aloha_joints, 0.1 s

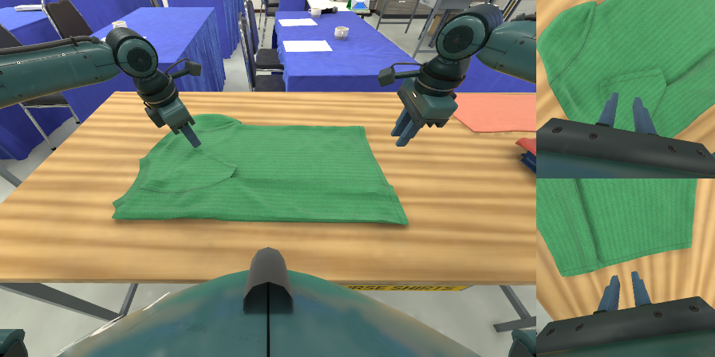R joints 99 55 -92 94 91 -91 -51, 508 -301 922, 11 -1 -99, 99 1 11, 22. L joints 99 45 -97 94 94 -74 -7, 534 186 898, 20 -17 -97, -83 -56 -7, 27. Torso joints 297. Base. Head 0 48. Camera 108 0 1223, 67 0 -74, 0 -100 0
[1.720, 0.784, -1.695, 1.647, 1.634, -1.285, -0.122, 0.24, 1.720, 0.963, -1.597, 1.647, 1.581, -1.581, -0.894, 0.20, 0.297, 0.000, 0.000, 0.000, 0.000, 0.839]

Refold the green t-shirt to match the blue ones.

[1.740, 0.827, -1.701, 1.705, 1.640, -1.354, -0.209, 0.19, 1.706, 0.976, -1.597, 1.715, 1.587, -1.588, -0.840, 0.16, 0.297, 0.000, 0.000, 0.000, 0.000, 0.838]
